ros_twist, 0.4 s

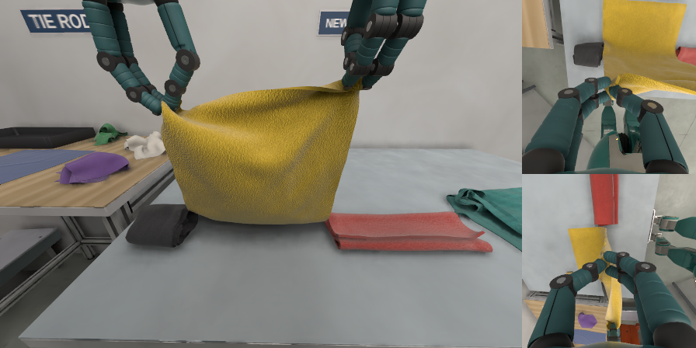R 430 -114 441, 12 0 -99, -99 -1 -12, 0, tips 0 -12 144, 12 0 146, -12 1 145. L 431 119 415, 11 -1 -99, 1 -100 1, 0, tips 0 8 145, 12 -6 147, -12 -4 147. Base. Head 0 26. Camera 200 0 425, 90 0 -44, 0 -100 0

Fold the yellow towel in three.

right_twist: {linear: {x: -0.073, y: -0.002, z: -0.062}, angular: {x: 0.00, y: 0.09, z: 0.00}}
right_gripper: {position: 0.000}
right_thumb: {thumb_x: 0.000, thumb_y: 0.000, thumb_z: 0.000}
right_index: {index_x: 0.000, index_y: 0.000, index_z: 0.000}
right_middle: {middle_x: 0.000, middle_y: 0.000, middle_z: 0.000}
left_twist: {linear: {x: -0.072, y: -0.001, z: -0.062}, angular: {x: 0.00, y: 0.08, z: 0.00}}
left_gripper: {position: 0.000}
left_thumb: {thumb_x: 0.000, thumb_y: 0.000, thumb_z: 0.000}
left_index: {index_x: 0.000, index_y: 0.000, index_z: 0.000}
left_middle: {middle_x: 0.000, middle_y: 0.000, middle_z: 0.000}
cmd_vel: {linear: {x: 0.000, y: 0.000}, angular: {z: 0.000}}
head: {pan: 0.00, tilt: 0.00}
